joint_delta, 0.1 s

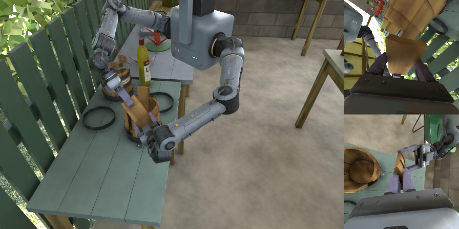R joints 117 7 -120 70 -30 56 -150, 555 100 326, -20 57 -79, 48 76 43, 13. L joints 82 38 -98 58 -62 89 39, 538 167 244, -34 -94 -3, 85 -30 -43, 73. Torso joints 487. Base. Camera 988 820 970, -52 -54 -66, -72 70 -1

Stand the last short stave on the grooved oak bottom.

R501498499498498502501487 L502500499501499497500511 B500500500
